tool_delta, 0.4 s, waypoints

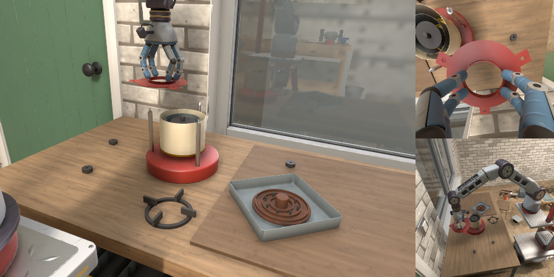R -133 173 897, 0 100 0, -87 0 50, 60, tips 19 -38 146, 18 38 147, -18 37 147, -18 -40 147. Camera 402, 1 39 92, 100 -4 0

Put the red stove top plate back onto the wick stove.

R585372497500501500485t500512498i500479496m500480496r500523496
